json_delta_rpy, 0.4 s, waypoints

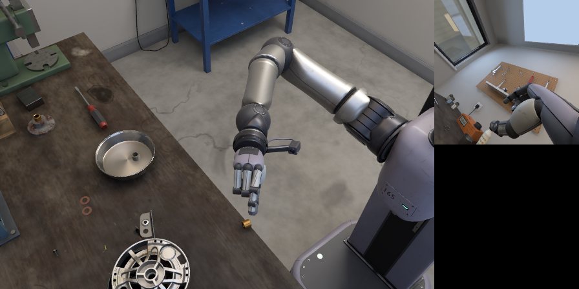R 494 -90 1121, 55 68 -48, 39 30 87, 25, tips 12 13 105, 13 65 106, 5 37 62, -8 34 56. Camera 736 167 1723, -35 -52 -77, -81 58 -2

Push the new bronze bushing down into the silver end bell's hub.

{"arm": {"position": {"x": -55.2, "y": 2.0, "z": -99.2}, "rotation": {"roll": -34.5, "pitch": -4.2, "yaw": 15.0}, "grip": 0.32, "thumb": {"thumb_x": 0.1, "thumb_y": -0.2, "thumb_z": 0.0}, "index": {"index_x": -0.1, "index_y": 0.8, "index_z": -0.1}, "middle": {"middle_x": 0.0, "middle_y": -0.3, "middle_z": -0.5}, "ring": {"ring_x": 0.0, "ring_y": 0.0, "ring_z": 0.1}}}
